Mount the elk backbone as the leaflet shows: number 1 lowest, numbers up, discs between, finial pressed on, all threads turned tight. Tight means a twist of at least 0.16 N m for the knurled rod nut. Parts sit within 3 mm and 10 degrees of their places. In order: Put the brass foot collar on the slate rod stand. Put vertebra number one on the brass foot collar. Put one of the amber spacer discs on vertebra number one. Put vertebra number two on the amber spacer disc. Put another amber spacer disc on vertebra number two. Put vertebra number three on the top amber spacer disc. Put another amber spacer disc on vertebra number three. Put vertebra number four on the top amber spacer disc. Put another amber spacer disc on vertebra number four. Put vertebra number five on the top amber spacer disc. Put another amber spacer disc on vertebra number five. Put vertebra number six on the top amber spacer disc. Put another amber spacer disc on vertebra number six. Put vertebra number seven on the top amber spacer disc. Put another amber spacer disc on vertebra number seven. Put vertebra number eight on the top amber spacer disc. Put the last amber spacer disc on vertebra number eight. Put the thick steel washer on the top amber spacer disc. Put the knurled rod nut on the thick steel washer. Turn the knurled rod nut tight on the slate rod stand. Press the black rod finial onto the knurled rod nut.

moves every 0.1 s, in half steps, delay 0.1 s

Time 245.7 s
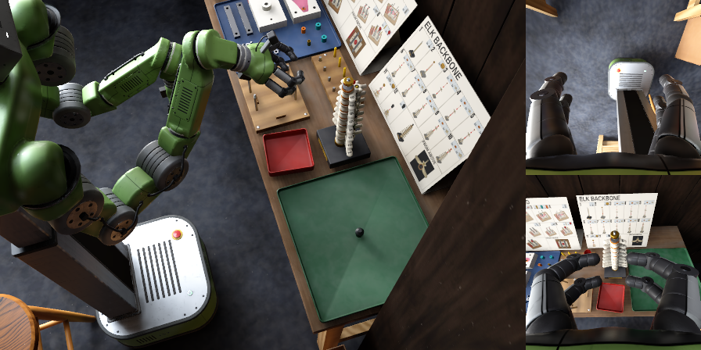C561 R504740450577560522528500404032t518476631i518524631m482525630r482475630e422761400 L422807472500600500528500404126t518574647i518426647m482426647r482574647e351771456

Re489486488 L499460499e500460500
Re489486488 L499462499e500460500
Re491486490 L499464499e500464500
R497498497e491486490 L499466499e500468500
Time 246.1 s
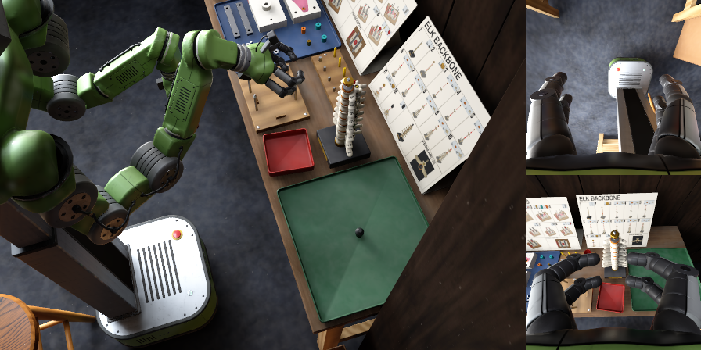C561 R504739450577560522528500404032t518476631i518524631m482525630r482475630e419758398 L422799472500600500528500404126t518574647i518426647m482426647r482574647e351762456

Re491486490 L499466499e500468500
Re492486491 L499468499e500470500
Re492486491 L499472499e500472500
Re491486492 L499474499e500474500
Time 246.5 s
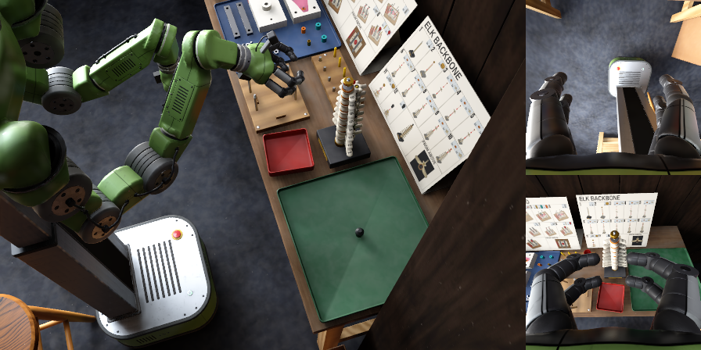C561 R504739450577560522527500404032t518476631i518524631m482525630r482475630e417755396 L422792472500600500528500404126t518574647i518426647m482426647r482574647e351755456

R499496499e492488494 L497476497e500478500
Re493490495 L497480497e500480500
Re495492497 L499482499e500482500
Re495494497 L499484499e500486500
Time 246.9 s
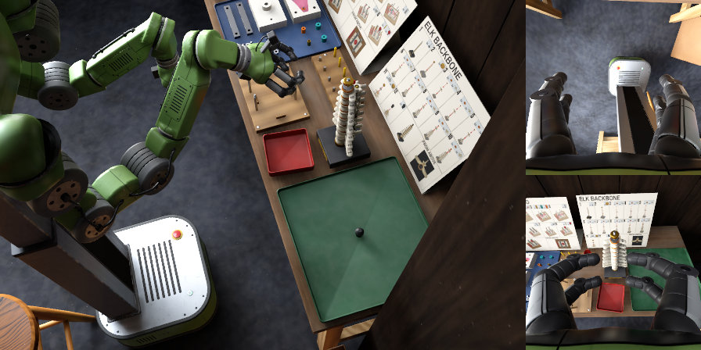C561 R504739450577560522527500404032t518476631i518524631m482525630r482475630e415752394 L422786472500600500528500404126t518574647i518426647m482426647r482574647e351749456

Re496494498 L499488499e500490500
R497498497e496496498 L499490499e500492500
Re497496500 L499492499e500494500
hold
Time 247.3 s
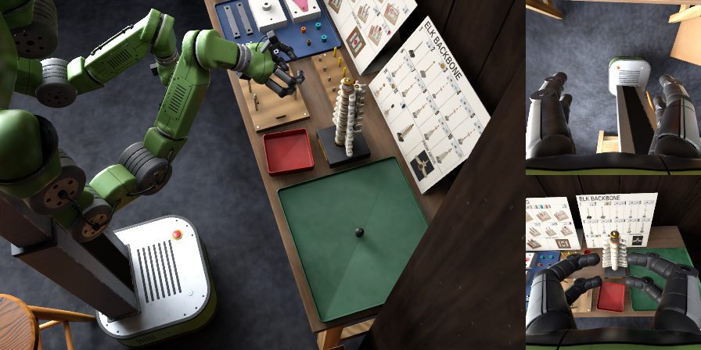C561 R504739450577560522528500404032t518476631i518524631m482525630r482475630e415751393 L422784472500600500528500404126t518574647i518426647m482426647r482574647e351747456

Re500500500 Le500498500
hold
hold
hold
B504499500
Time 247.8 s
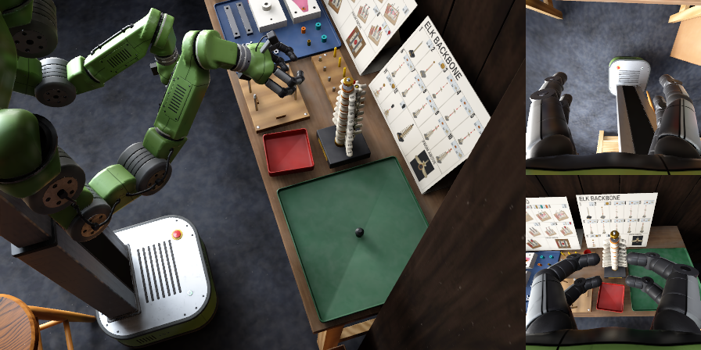C561 R504739450577560522528500404032t518476631i518524631m482525630r482475630e415751393 L422784472500600500528500404126t518574647i518426647m482426647r482574647e351747456

B513496500
B526492500
B537489499
L514502498 B544487499
